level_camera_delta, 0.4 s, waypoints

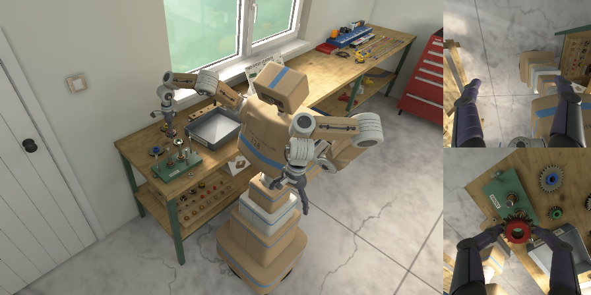R -262 914 1152, 0 100 0, -20 0 98, 48, tips 0 -32 145, 0 33 146. L 237 784 616, 0 100 0, -68 0 73, 126, tips 0 75 146, 0 -74 147. Base. Camera 1151, 0 66 75, 100 0 0

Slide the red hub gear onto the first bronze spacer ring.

R503522493500527500486t500535486i500450475 L500500500500500500500 B500500500
